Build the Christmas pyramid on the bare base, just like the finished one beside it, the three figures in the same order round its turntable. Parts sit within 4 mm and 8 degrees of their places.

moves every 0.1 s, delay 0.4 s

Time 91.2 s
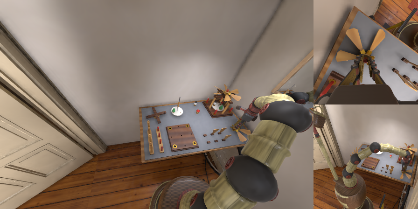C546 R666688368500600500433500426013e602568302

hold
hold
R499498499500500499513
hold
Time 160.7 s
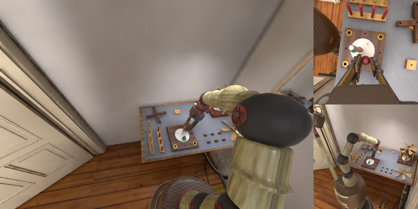C546 R558673358477597492467501595029e556543281

hold
R501499499
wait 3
R501505500
R501512500
R501514500
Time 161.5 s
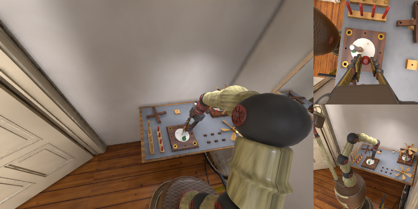C546 R558673358477597492468500595029e556543281

R501511500
R501506498
R501503498
R500501499
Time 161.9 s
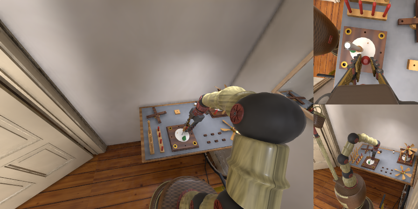C546 R558677358477597491468501595029e556544283

R499500499
R499500499
R500501499
R501502499
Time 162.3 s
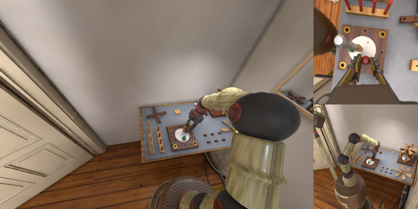C546 R558680358477597492468500595029e557545285

R501503499
R501503499
R501502499
hold
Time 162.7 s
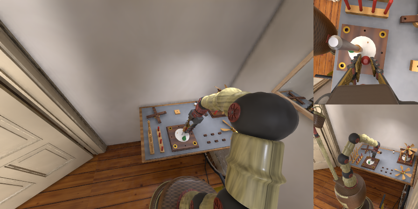C546 R558681358477597492468500595029e557545285

R500499499
hold
hold
R500500499501500500514
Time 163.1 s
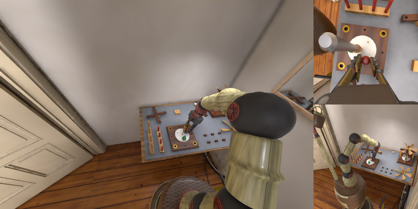C546 R558683358477597492468500595029e557546286

hold
R500499499
hold
hold
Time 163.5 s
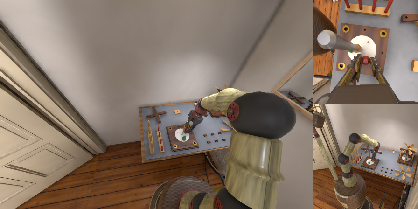C546 R558683358477597492468500595029e557546286

hold
R500493499
R500485499
R502477500500501500500
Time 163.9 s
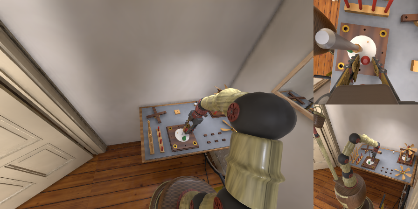C546 R558683358477597492468500595043e557546286

R504472502500503500500
R509473511500508500500
R514479523499515500500
R520487535499521500500
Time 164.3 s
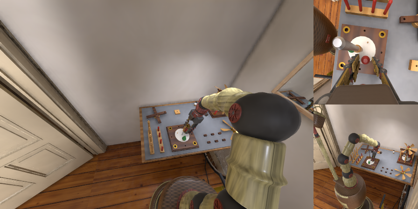C546 R558679358477597493468500595043e557545284

R523493544500526500500
R525496548501529500500
R525497548501530500500
R525498549501530500500
